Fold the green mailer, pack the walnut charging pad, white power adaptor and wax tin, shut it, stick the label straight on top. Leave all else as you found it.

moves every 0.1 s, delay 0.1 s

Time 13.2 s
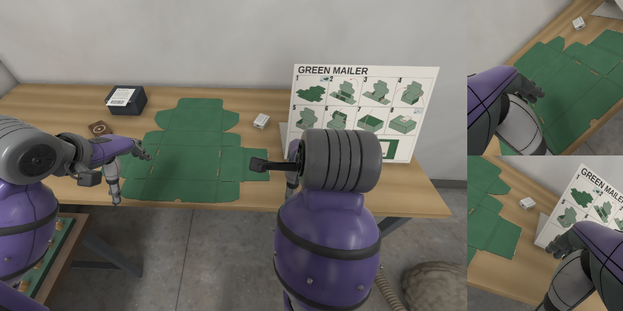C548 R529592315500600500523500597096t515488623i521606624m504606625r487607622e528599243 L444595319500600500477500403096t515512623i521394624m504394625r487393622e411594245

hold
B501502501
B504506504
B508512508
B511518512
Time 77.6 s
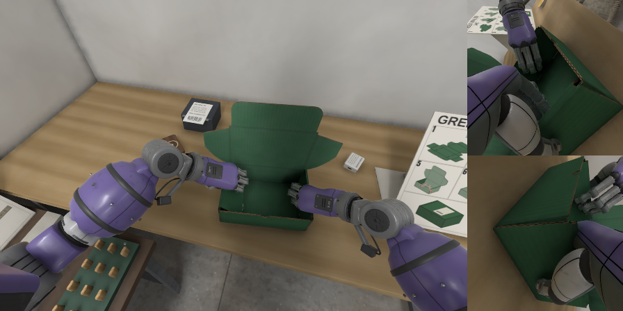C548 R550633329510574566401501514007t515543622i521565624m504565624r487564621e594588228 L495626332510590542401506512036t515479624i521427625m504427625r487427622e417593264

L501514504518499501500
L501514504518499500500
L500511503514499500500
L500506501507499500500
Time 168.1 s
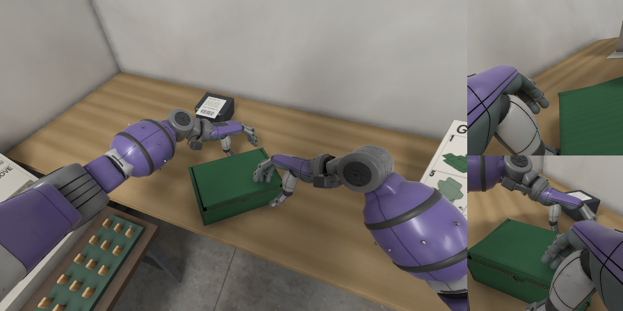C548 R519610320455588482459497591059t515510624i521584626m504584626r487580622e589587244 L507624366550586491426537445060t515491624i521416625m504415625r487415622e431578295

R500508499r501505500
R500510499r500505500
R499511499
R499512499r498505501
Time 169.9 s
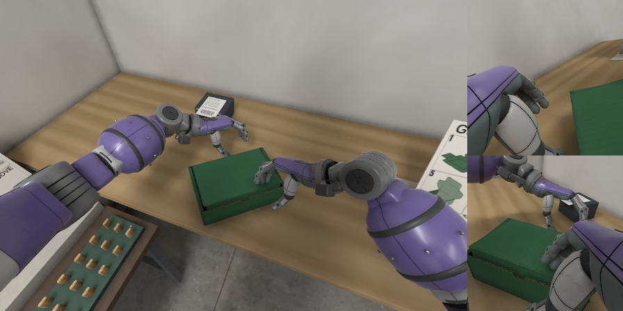C548 R519610319455588485459495591059t515510624i521584626m504584626r486587623e589587243 L496620368551585491428537442060t515491624i521416625m504415625r487415622e422575293

R499494500r496505500 L455488491495495496500e465493483
R499491501r497501499 L456490486495494495500e463492478
R499490500r505494498 L458491480494493494500
R500494500r506492498 L460493473493492493500
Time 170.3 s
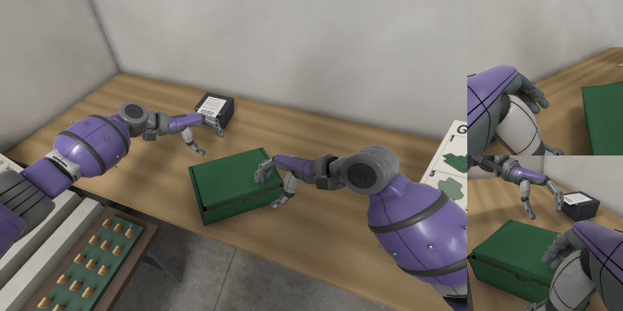C548 R519607319455588482459497591060t515510624i521584626m504584626r481593624e589586245 L477614363557581490435538433060t515491624i521416625m504415625r487415622e406573283

L463495468493491493500
R500500500r502497499 L466498465493490493500
L470500464492490493500
L478505462491490492500e475489462
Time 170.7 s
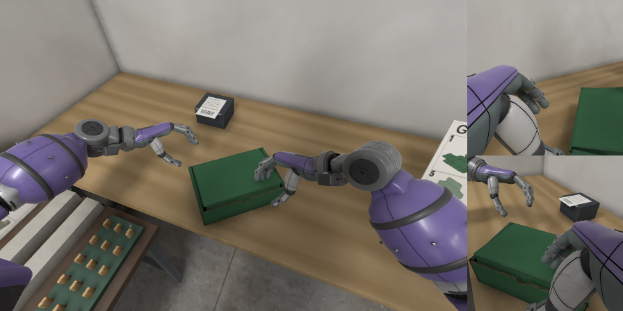C548 R519606319455588482459498591060t515510624i521584626m504584626r487585622e590586245 L461612348567574491450536421060t515491624i521416625m504415625r487415622e391568265

L486510461491490491500
L495516460491490491500e493506457
L501520458491489491500
L505523458491489491500e505517452
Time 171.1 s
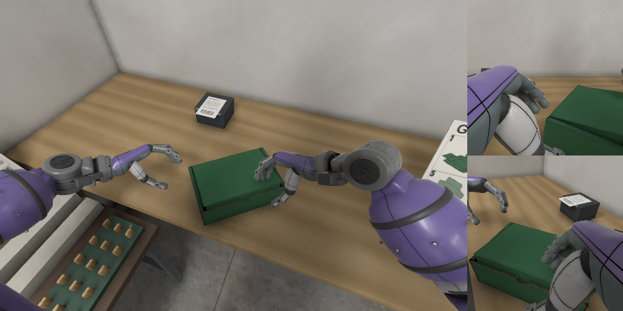C548 R519606319455588482459498591060t515510624i521584626m504584626r487585622e590586245 L457616332577564494468531410060t515491624i521416625m504415625r487415622e387569247

L506524458490489492500e510519450
L508522464492490493500e513517457
L512521471494492494500e515514468
L516523480495495495500e516515480
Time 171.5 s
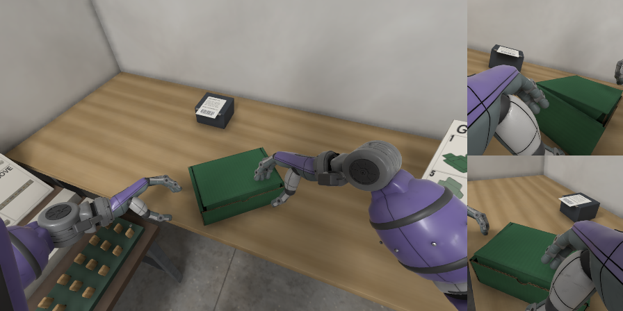C548 R519606319455588482459498591060t515510624i521584626m504584626r487585622e590586245 L460625315584554500486522403060t515491624i521416625m504415625r487415622e392576229

L518521489497497497500
R500501500 L512513496
hold
hold
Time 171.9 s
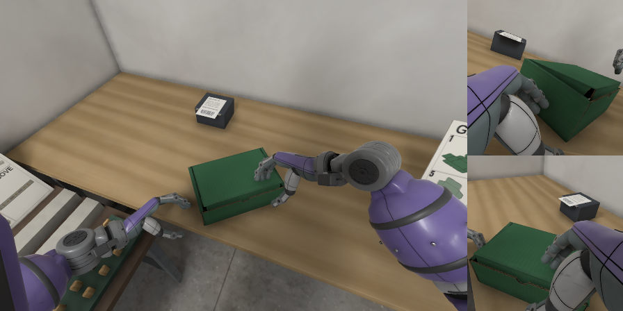C548 R519607319455588482459498591060t515510624i521584626m504584626r487585622e589586245 L466632311586551502491519402060t515491624i521416625m504415625r487415622e396581226

hold
hold
R519502513499501504500
R538504527497502507500
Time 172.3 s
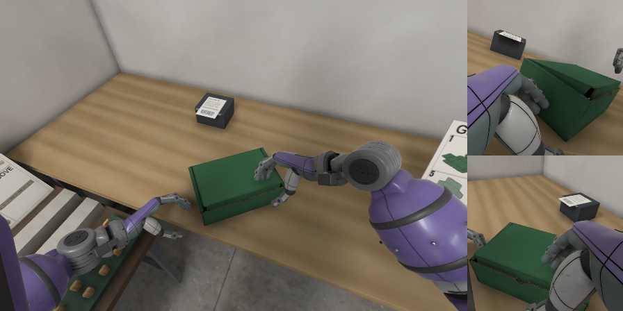C548 R519607319455587482459498591060t515510624i521584626m505584626r487585622e590585245 L466632311586551502491519402060t515491624i521416625m504415625r487415622e396581227

R545506533496503508500
R541509532496504509500
R531516532496504510500
R519523531496504511500
